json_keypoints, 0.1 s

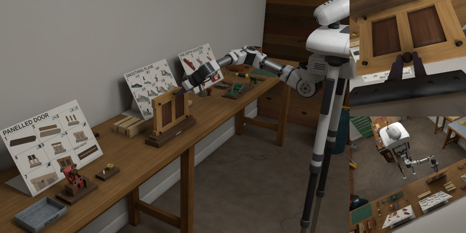R 809 354 242, 72 -1 -70, 2 100 0, 23. Base. Camera -194 1904 931, 51 -76 -41, -83 -55 0
{"arm": {"points": [723.0, 355.2, 325.4, 808.6, 332.7, 241.6, 809.2, 375.2, 241.6]}, "base": [0.0, 0.0, 0.000]}

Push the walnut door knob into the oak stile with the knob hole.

{"arm": {"points": [728.3, 354.9, 325.7, 813.7, 343.6, 241.6, 814.1, 363.6, 241.6]}, "base": [0.1, 0.0, 0.000]}
